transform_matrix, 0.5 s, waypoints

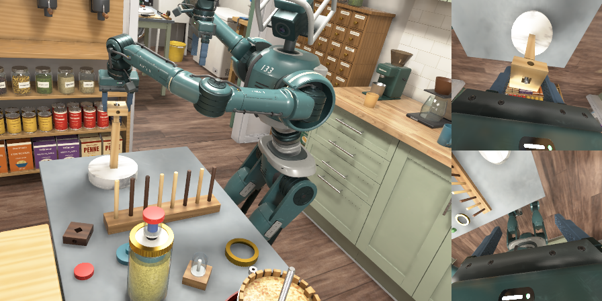R 316 -83 1211, 0 0 -100, 0 -100 0, 110. L 580 14 1057, 2 -26 -97, 100 8 0, 59. Base. Camera 637 1122 1518, -33 -82 -46, -94 29 16
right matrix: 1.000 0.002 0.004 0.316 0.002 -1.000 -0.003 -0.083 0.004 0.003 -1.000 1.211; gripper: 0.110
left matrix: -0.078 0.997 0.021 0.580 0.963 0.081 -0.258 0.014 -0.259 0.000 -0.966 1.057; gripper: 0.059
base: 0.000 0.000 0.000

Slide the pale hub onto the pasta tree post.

left matrix: -0.078 0.997 0.020 0.580 0.962 0.081 -0.259 0.014 -0.260 -0.001 -0.966 1.027; gripper: 0.049
